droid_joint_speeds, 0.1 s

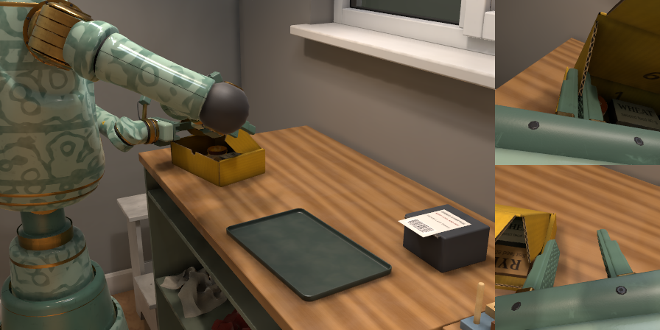R joints 66 40 -96 126 27 -90 94, 479 -103 155, 82 17 -54, 38 -87 31, 47. L joints 27 33 -78 110 -25 -104 132, 452 162 108, 98 20 -9, 21 -98 5, 2. Torso joints 382. Base. Camera -186 -1369 605, 44 83 -35, 88 -48 -3

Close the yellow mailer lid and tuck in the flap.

[0.71, -0.11, 0.09, -0.11, 1.56, -0.02, -1.06, 0.51, 0.00, 0.00, 0.00, 0.00, 0.00, 0.00, 0.00, 1.00, 0.000, 0.000, 0.000, 0.00]
